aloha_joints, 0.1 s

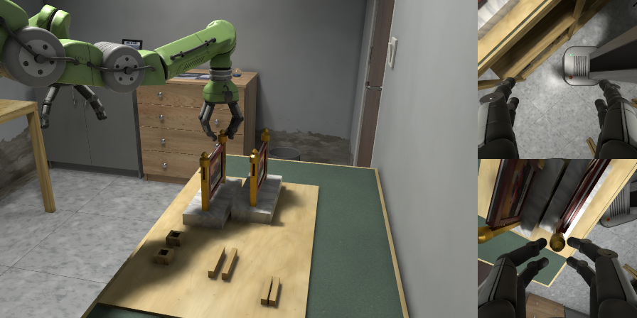R joints -11 35 30 39 133 130 -18, 639 -86 181, 0 0 -100, -96 29 0, 31, tips 18 -23 147, 18 23 147, -18 23 147, -18 -23 147. L joints 1 -60 79 100 125 164 112, 307 129 222, -1 -30 -95, -100 2 0, 126, tips 18 74 147, 18 -74 147, -18 -74 147, -18 74 147. Torso joints 812. Base. Camera 58 -990 549, 54 75 -38, 82 -58 1
[0.024, -1.054, 1.378, 1.749, 2.182, 2.869, 1.957, 1.00, 0.018, 0.074, 0.147, 0.018, -0.074, 0.147, -0.018, -0.074, 0.147, -0.018, 0.074, 0.147, -0.197, 0.603, 0.520, 0.678, 2.328, 2.261, -0.320, 0.24, 0.018, -0.023, 0.147, 0.018, 0.023, 0.147, -0.018, 0.023, 0.147, -0.018, -0.023, 0.147, 0.812, 0.000, 0.000, 0.000]

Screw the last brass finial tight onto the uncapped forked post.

[0.023, -1.054, 1.377, 1.750, 2.182, 2.869, 1.957, 1.00, 0.018, 0.074, 0.147, 0.018, -0.074, 0.147, -0.018, -0.074, 0.147, -0.018, 0.074, 0.147, -0.202, 0.540, 0.621, 0.639, 2.327, 2.262, -0.787, 0.24, 0.018, -0.023, 0.147, 0.018, 0.023, 0.147, -0.018, 0.023, 0.147, -0.018, -0.022, 0.147, 0.812, 0.000, 0.000, 0.000]
